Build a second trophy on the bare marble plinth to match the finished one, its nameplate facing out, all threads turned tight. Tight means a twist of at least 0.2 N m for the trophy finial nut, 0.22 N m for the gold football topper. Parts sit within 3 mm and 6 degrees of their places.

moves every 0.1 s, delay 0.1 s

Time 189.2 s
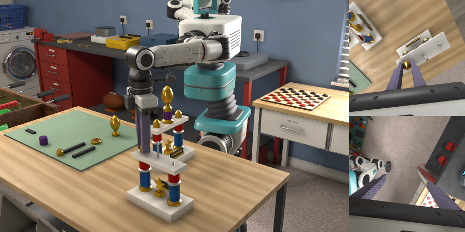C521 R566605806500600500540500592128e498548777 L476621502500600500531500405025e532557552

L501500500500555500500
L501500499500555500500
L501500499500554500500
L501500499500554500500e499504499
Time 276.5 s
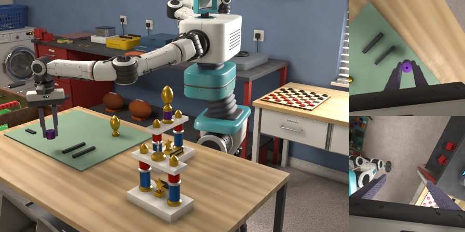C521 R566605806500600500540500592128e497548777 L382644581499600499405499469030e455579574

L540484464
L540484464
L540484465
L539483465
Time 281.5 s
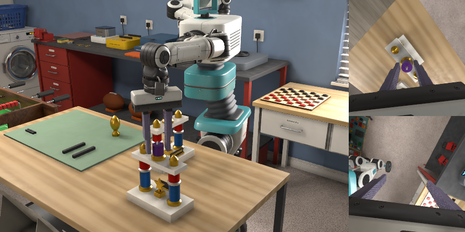C521 R566605806500600500540500592128e498548777 L487616492500600500405500469044e531555552

L483466505500491500500e485486500
L474481507500486500500
L467498509500483500500
L464507509500481500500
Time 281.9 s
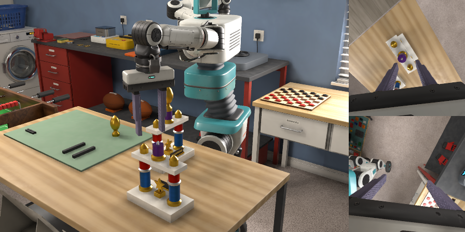C521 R566605806500600500540500592128e498548777 L480603494500600500410500457055e526550552

L464509509500481500500
L465509510500481500500
L465508510500481501500
L465508511500481501500
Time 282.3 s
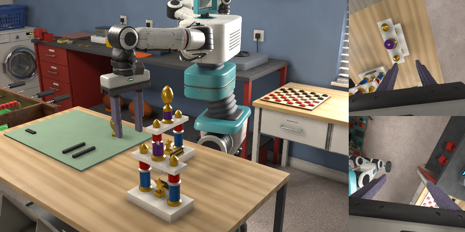C521 R566605806500600500540500592128e498548777 L464607498501600500426500433055e517550551

L467508512500481500500
L468508515500481500500
L470508518500481501500e487506499
L473508521500481501500
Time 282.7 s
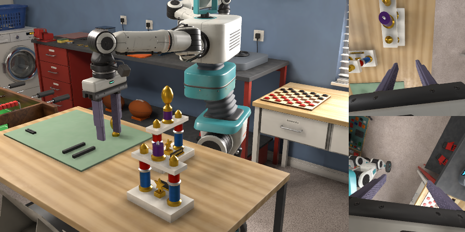C521 R566605806500600500540500592128e498548777 L450610504500600500448500414055e507551551

L476508525500481500500
L479508529500481500500
L481508533500481501500
L485508537500481501500
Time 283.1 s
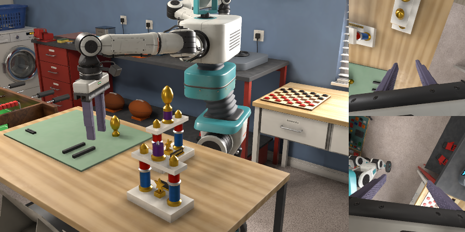C521 R566605806500600500540500592128e498548777 L439614515500600500475500403055e504552551

L487508541500481500500
L490508545500481500500
L493508549501481500500e505499500
L497508552501482500500e505499500
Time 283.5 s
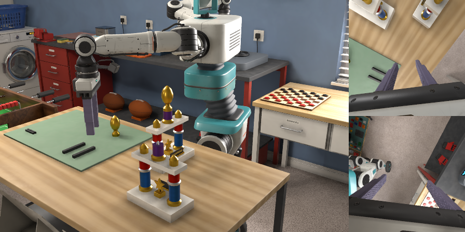C521 R566605806500600500540500592128e498548777 L433618533500600499503499400055e506550551

L499507554501483500500e504499500
L502507554501483500500
L503506554501484501500
L503506554501484500500
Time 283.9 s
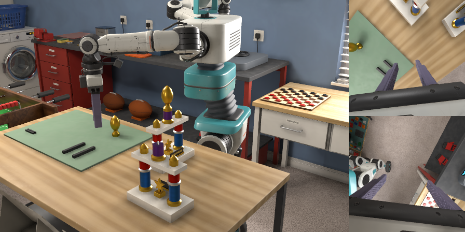C521 R566605806500600500540500592128e498548777 L432621556500600499530499404055e507550551

L503507554501484500500
L503507554501484500500
L503507553501484500500
L502507553501484500500e475516500
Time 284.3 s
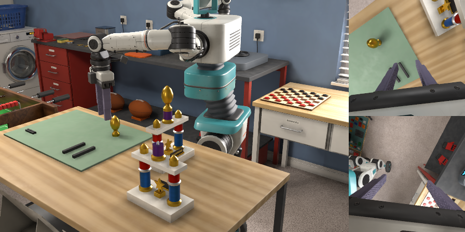C521 R566605806500600500540500592128e498548777 L434624580500600499551499414055e503550551

L503507554501484500500
L502506554501485500500
L503507550501485500500
L502512536501489500500
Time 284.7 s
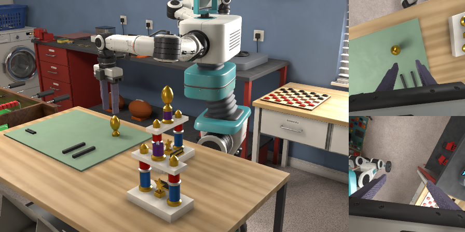C521 R566605806500600500540500592128e498548777 L435627603500600499570500429055e490558552

L501516521500494500500
L501511509500497499500
hold
L500500500
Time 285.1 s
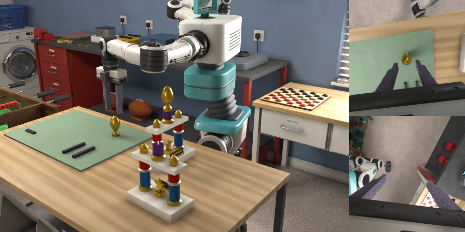C521 R566605806500600500540500592128e498548777 L436632614500600499578499437055e481566555

hold
L500502500
L499512500
L499523500
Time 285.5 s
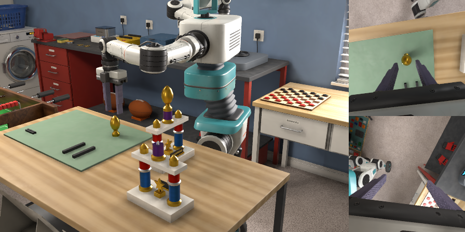C521 R566605806500600500540500592128e498548777 L436633614500600499578499437055e481566555

L500532500
L500534500
L500525500501500501500
L500513501
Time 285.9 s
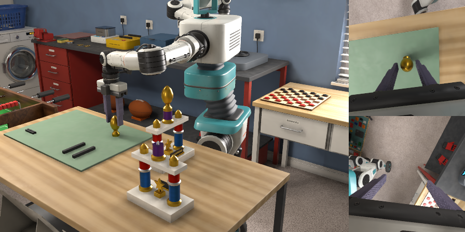C521 R566605806500600500540500592128e498548777 L436646614501600500578499437055e480567555

L500504500
hold
L500500500
L500500500500500500460
L500500500500500500460
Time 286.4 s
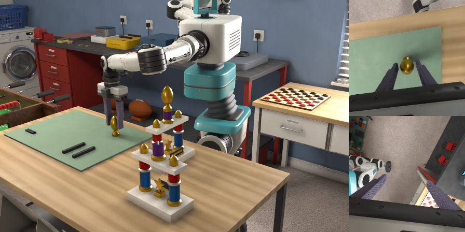C521 R566605806500600500540500592128e498548777 L436648614500600500578500437055e480567555

L500500500500500500460
L500500500500500500460
L500500500500500500490
L500500500500500500490
L500500500500500500490
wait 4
L501489497500499500500
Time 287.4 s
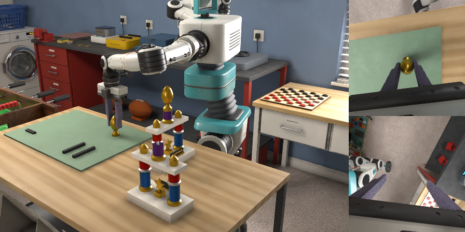C521 R566605806500600500540500592128e498548777 L436648614500600500578500437039e480567555

L503478492500497500500
L507475477500492500500
L510477461500486500500
L512479452500483500500e547461495
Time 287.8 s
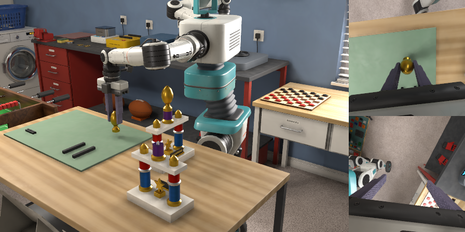C521 R566605806500600500540500592128e498548777 L437641610500600500581500442039e486560553

L513481450500483499500
L513482451500483499500
L513481451499482500500
L513481450499482500500
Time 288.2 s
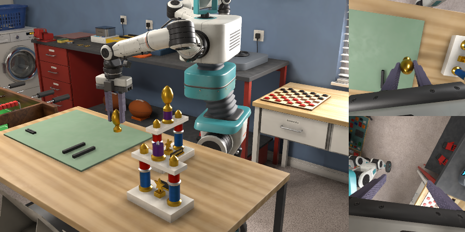C521 R566605806500600500540500592128e498548777 L443632588500600501594500465039e506545553

L514482450500483499500e532488506
L515482451500482499500e528492506
L515481452499482500500e524494506
L516480452499482500500
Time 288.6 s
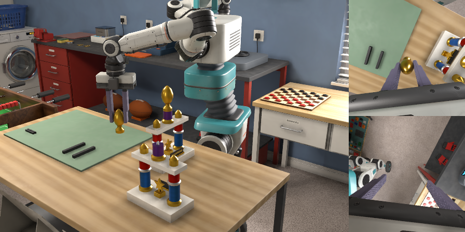C521 R566605806500600500540500592128e498548777 L449624566500600501600500492039e521539555

L518481452499481499500
L519481453499481499500
L519480455499481500500
L520480456499481500500
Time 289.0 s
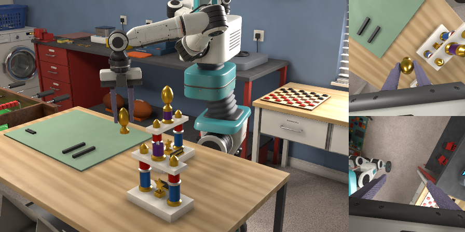C521 R566605806500600500540500592128e498548777 L456616545500600500598500520039e529536558

L521480457500481500500
L522480458500481499500e504499502
L523481459499481499500
L524481460499481499500
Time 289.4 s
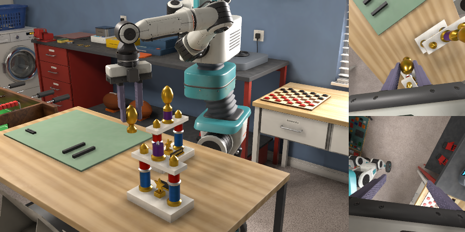C521 R566605806500600500540500592128e498548777 L466607526500600501588500548039e532534560

L525480461499481500500
L524480461499482500500
L524480461499482499500
L524481461500481499500
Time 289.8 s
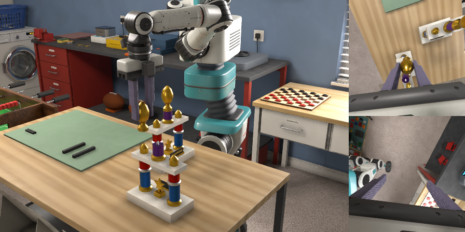C521 R566605806500600500540500592128e498548777 L476598509500600500571500571039e531533560

L523485463499482500500
L517500472499487500500
L511514483499492499500
L505515492499496499500
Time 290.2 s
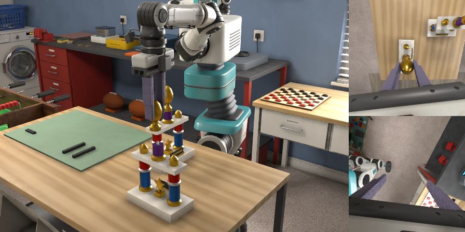C521 R566605806500600500540500592128e498548777 L486593494499600501551500586039e524535557

L501509498
L500504500
hold
hold
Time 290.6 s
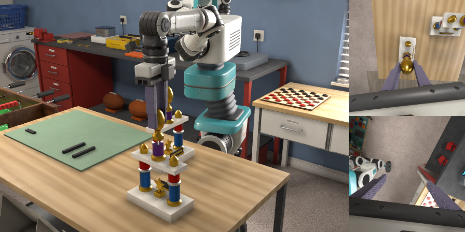C521 R566605806500600500540500592128e498548777 L487597492500600500547500588039e524537557

hold
L499503500
L499507501
L499510501
L500509500
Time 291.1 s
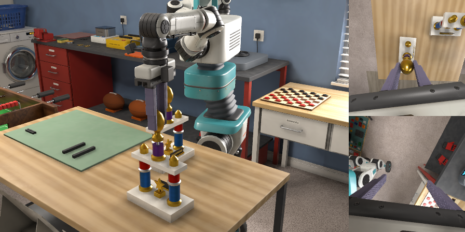C521 R566605806500600500540500592128e498548777 L487599492500600500548500588039e525537556

L500506500
hold
hold
L499503500500521500500
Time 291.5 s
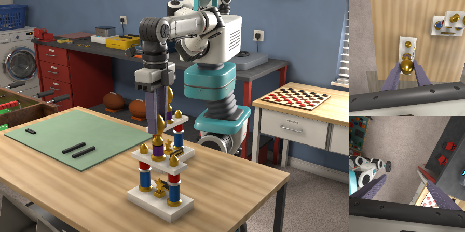C521 R566605806500600500540500592128e498548777 L487601492500600500547500588039e525538556

L499503500500542500500e504509497
L500503500501550500500
L500503500501551500500
L500503500500551500500
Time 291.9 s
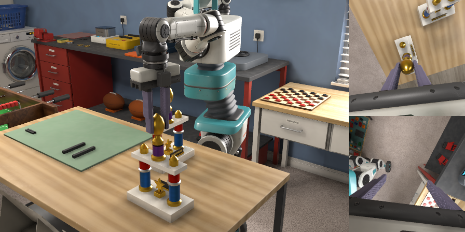C521 R566605806500600500540500592128e498549777 L487601492500600500583500555039e526541555

L500503500500552500500
L500503500500552500500
L500503500500551500500
L500503500500551499500
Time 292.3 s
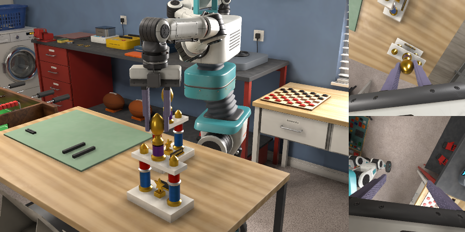C521 R566605806500600500540500592128e498549777 L486601492500600500598500481039e527543555

L501503500500551499500
L501503500500551500500e504509497
L501503500500551499500
L501503500500551499500
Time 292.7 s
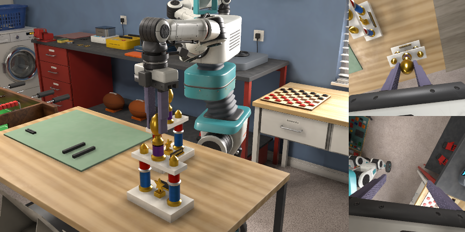C521 R566605806500600500540500592128e498548777 L486601492500600500558500419039e528545554

L501503500500551499500
L501503499500551499500
L501503499500551500500
L501503499500551500500
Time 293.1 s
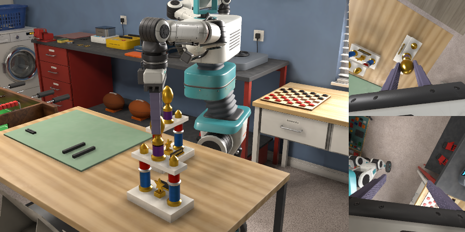C521 R566605806500600500540500592128e498548777 L486601492500600500486500401039e528547553

L501502499500551499500
L501502499500551500500
L501503499500551500500e502507499
L501503499499551500500
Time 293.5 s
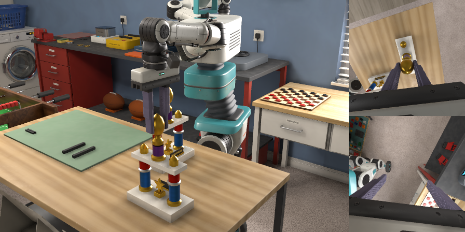C521 R566605806500600500540500592128e498548777 L486601492499600500421500438039e528548553

L500503498500551500500
L500502498500551500500
L500502498500548500500
L500502498500530500500
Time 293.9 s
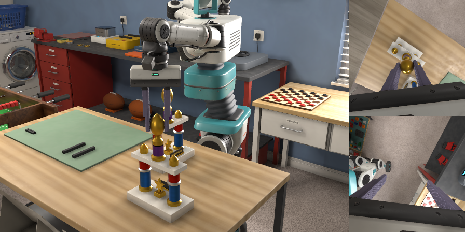C521 R566605806500600500540500592128e498548777 L487601492500600500401500510039e528549553

L500502499499511500500
hold
hold
L500503498500500500513
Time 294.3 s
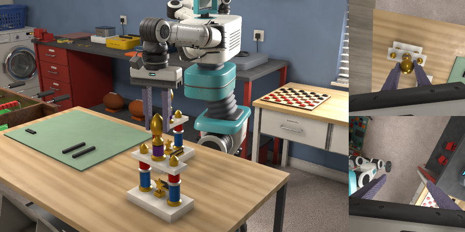C521 R566605806500600500540500592128e498548777 L487601492500600500407500536039e528550553

hold
hold
hold
L499501500
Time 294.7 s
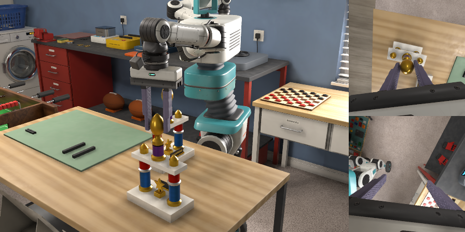C521 R566605806500600500540500592128e498548777 L487602492500600500407500536052e528550553

hold
L500499501500496500500
L500500500500477500500
L500500499500457500500e500500500
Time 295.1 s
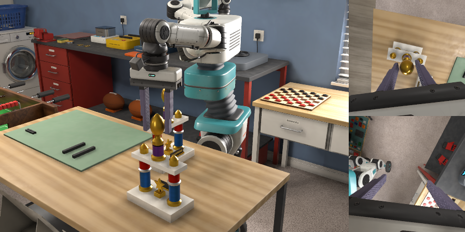C521 R566605806500600500540500592128e498548777 L487602492500600500406500534052e528550553

L500500500500448500500
L500500500500446500500
L501500500500446500500
L501500500500446500500
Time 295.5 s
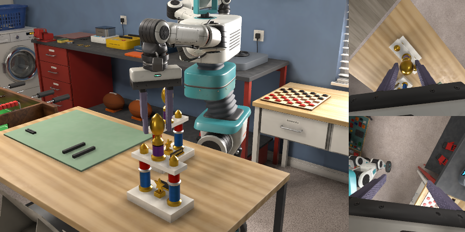C521 R566605806500600500540500592128e498548777 L486602492500600500407500463052e528549553

L500499500500446500500e500499501
L500499500500446500500
L499500500500446500500
L500500499500446500500
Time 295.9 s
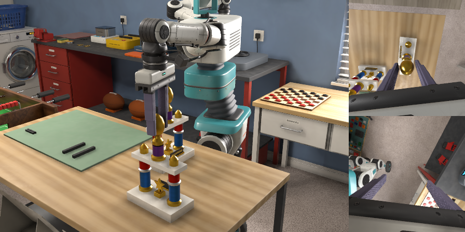C521 R566605806500600500540500592128e498548777 L487602492500600500463500407052e528548553

L500500500500446500500
L500500500499446500500
L500500500499446500500
L500500500500446500500e500498502
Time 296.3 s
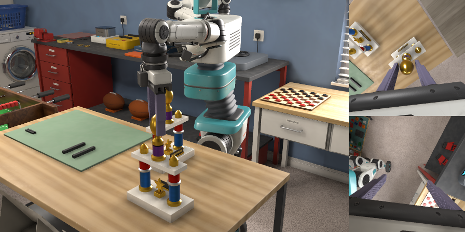C521 R566605806500600500540500592128e498548777 L487602492501600500543500410052e527545554

L500500500500446500500
L499500500500446500500
L500499500500446500500
L500499500499446500500
